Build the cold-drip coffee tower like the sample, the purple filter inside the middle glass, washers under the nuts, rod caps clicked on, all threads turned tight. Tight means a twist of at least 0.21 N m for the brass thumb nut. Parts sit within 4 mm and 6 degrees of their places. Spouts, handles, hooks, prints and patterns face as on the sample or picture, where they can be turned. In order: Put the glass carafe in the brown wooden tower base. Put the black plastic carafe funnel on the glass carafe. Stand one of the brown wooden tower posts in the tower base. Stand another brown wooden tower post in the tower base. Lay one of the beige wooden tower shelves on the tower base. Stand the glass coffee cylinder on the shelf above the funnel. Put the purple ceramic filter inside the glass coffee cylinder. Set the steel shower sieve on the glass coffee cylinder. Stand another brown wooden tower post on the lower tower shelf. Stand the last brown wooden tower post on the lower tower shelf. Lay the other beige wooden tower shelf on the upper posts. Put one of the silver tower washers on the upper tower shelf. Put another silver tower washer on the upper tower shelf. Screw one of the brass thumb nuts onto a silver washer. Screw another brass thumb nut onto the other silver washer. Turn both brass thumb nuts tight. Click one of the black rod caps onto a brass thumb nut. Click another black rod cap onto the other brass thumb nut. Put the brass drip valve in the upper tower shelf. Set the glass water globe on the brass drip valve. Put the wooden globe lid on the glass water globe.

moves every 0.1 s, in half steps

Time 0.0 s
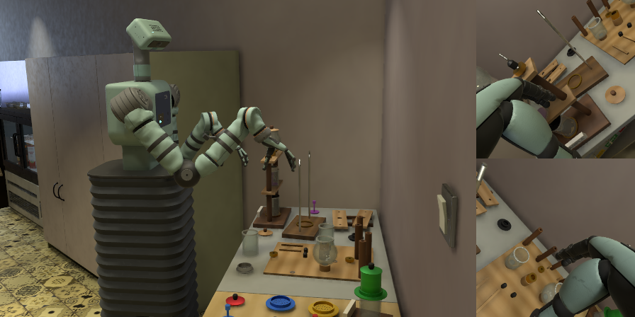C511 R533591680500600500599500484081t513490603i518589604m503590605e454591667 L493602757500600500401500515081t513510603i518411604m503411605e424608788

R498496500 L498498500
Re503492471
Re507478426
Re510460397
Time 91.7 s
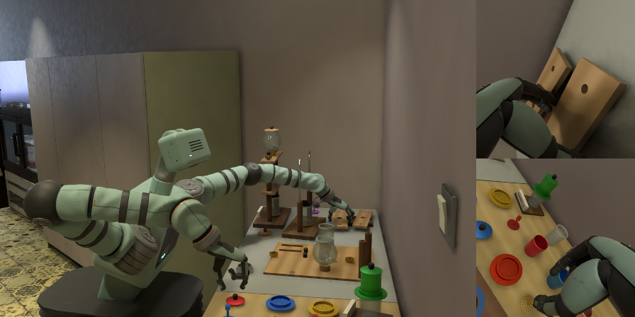C511 R492620513500600502600500505019t513518604i513561605m505537562e396566503 L602663749507593535402501518067t513500604i518421605m504421605e508604720

Lt500494500i500506500m500505500
Lt500494500i500506500m500505500
Lt500494500i500506500m500505500
Lt500499500i500501500m500505500
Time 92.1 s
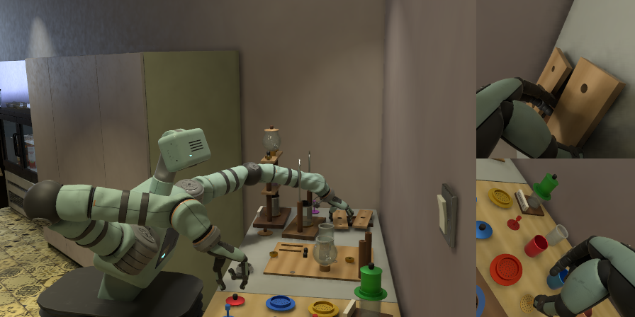C511 R492620513500600502600500505019t513518604i513561605m505537562e396566503 L602663749507593535402501518055t513495604i518427605m504427605e508604720

Lt500495500i500504500m500501500
Lt500485499i500510500m500503499
Lt501475497i500516499m500506499
Lt501474497i500517499m500508499
Lt502473496i499519498m500510499
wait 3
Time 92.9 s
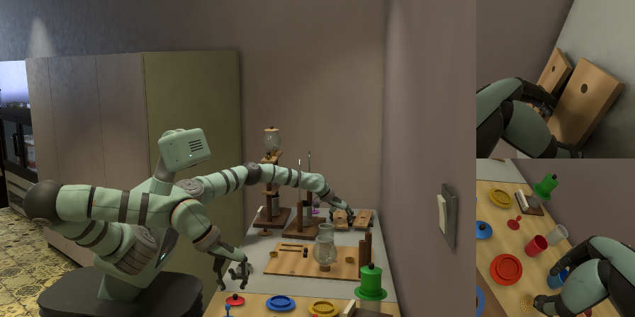C511 R492620513500600502600500505019t513518604i513561605m505537562e396566503 L602663749507593536402501518052t513493605i518428605m503428605e508604720

L498484498
L496468499
L496450499500496498500m501506499
L496432499500492498500
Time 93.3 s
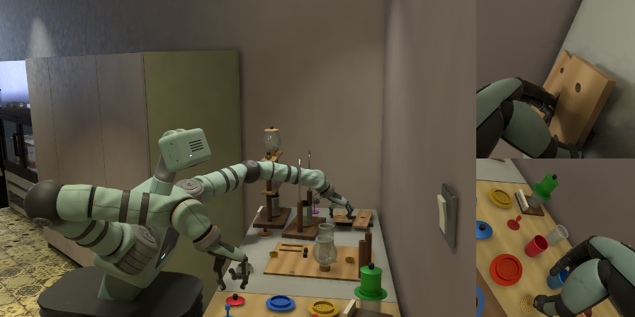C511 R492620513500600502600500505019t513518604i513561605m505537562e396566503 L602659749507593536402501517051t513493605i518428605m503430605e506601721

L496414501500492500500
L494402501500492502500
L492394503500492500500e502460487
Re505500495 L489392506500494500500
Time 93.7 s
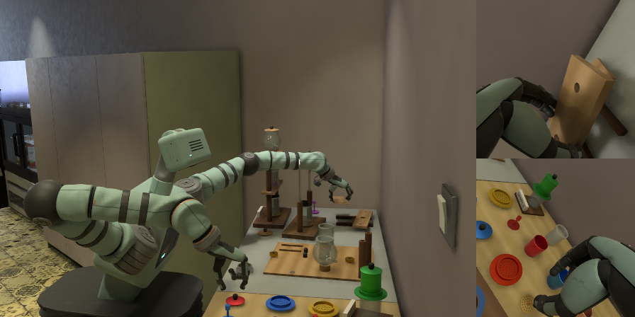C511 R492620513500600502600500505019t513518604i513561605m505537562e396566503 L601637750505593536401501510051t513493605i518428605m504430605e505593720

L485392507502496500500
L481398506
L474394505
L466398502500502500500e488460492
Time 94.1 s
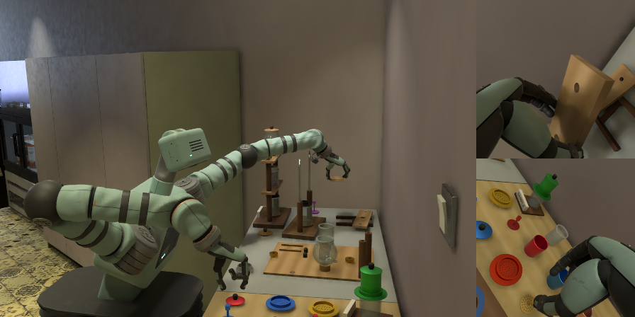C511 R492620513500600502600500505019t513518604i513561605m505537562e396566503 L597615752504593536400501509051t513493605i518428605m504430605e503586719

L457402496500504500500
L450404491500506500500
L442410482500508500500
L437418475500510502500
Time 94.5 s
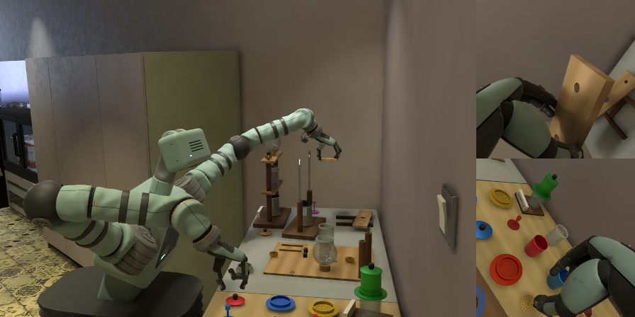C511 R492620513500600502600500505019t513518604i513561605m505537562e396567503 L589597750506593536401501512051t513493605i518428605m504430605e495578722

L431424468500514502500
L430432460500516500500
L429440454500516500500
L428450450500518502500
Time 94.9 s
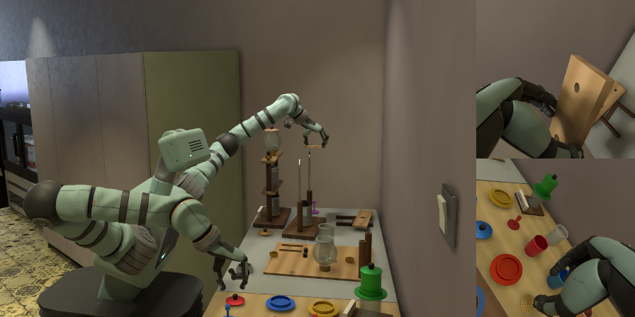C511 R492620513500600502600500505019t513518604i513561605m505537562e396567503 L573580742510593535403501524051t513493605i518428605m504430605e485577729

L437466454500518502500
L448482461500514500500
L464502470498512502500
L478518482498508502500
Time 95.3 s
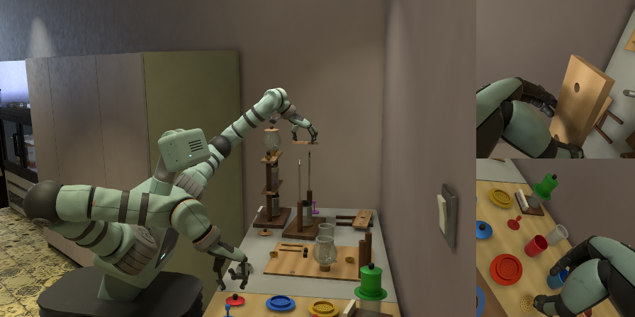C511 R492620513500600502600500505019t513518604i513561605m505537562e396567503 L562577733514593534406501535051t513493605i518428605m504430605e479581733

L490526492
L495526497500502500500
L498516498
hold
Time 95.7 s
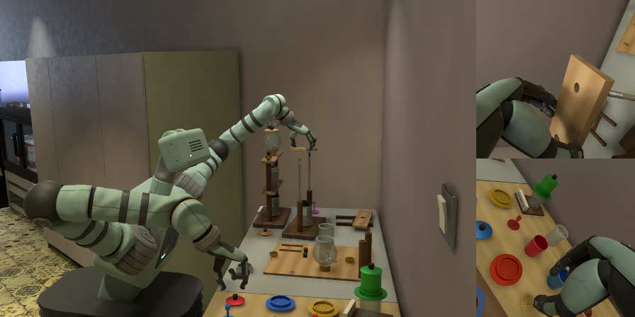C511 R492620513500600502600500505019t513518604i513561605m505537562e396567503 L561582732514593534407501536051t513493605i518428605m504430605e476584735

hold
hold
L497496496506500497500
L495496497511500494500
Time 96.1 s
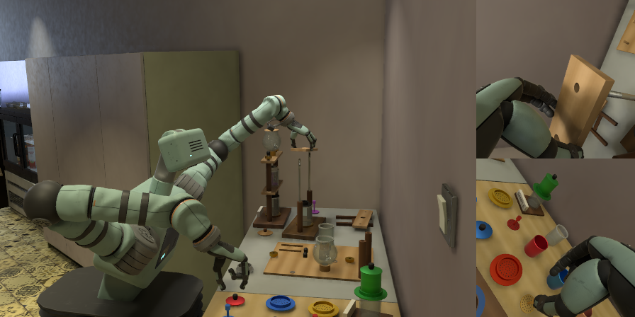C511 R492620513500600502600500505019t513518604i513561605m505537562e396566503 L561582732515592536407501536051t513493605i518428605m504430605e476584736

L495498497515500493500
L495498497517500493500
L495498497515500493500
L495496497511500494500
